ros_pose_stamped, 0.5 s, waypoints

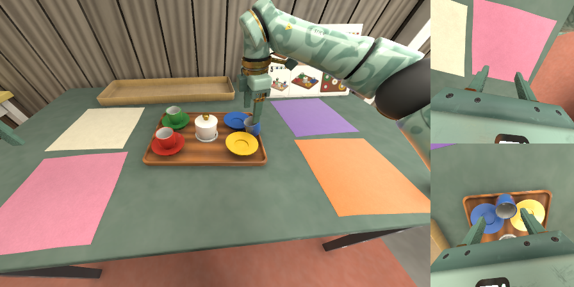R 641 -160 100, -1 -10 -100, -100 -5 2, 75. L 481 381 147, 2 0 -100, -100 0 -2, 56. Base. Head -6 46. Camera 266 -8 354, 69 -7 -72, -10 -100 0
right_pose: {position: {x: 0.6405, y: -0.1596, z: 0.0995}, orientation: {x: 0.724, y: -0.688, z: 0.030, w: 0.039}}
right_gripper: {position: 0.0753}
left_pose: {position: {x: 0.4808, y: 0.3809, z: 0.1471}, orientation: {x: -0.708, y: 0.706, z: -0.005, w: 0.007}}
left_gripper: {position: 0.0562}
base: {forward: 0.0000, left: 0.0000, turn_left: 0.000}
head: {pan: -0.099, tilt: 0.801}

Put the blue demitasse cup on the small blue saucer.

right_pose: {position: {x: 0.6326, y: -0.1649, z: 0.0759}, orientation: {x: 0.665, y: -0.745, z: 0.033, w: 0.045}}
left_pose: {position: {x: 0.4804, y: 0.3804, z: 0.1478}, orientation: {x: -0.710, y: 0.704, z: -0.006, w: 0.008}}
base: {forward: 0.0001, left: 0.0000, turn_left: 0.000}
head: {pan: -0.098, tilt: 0.801}
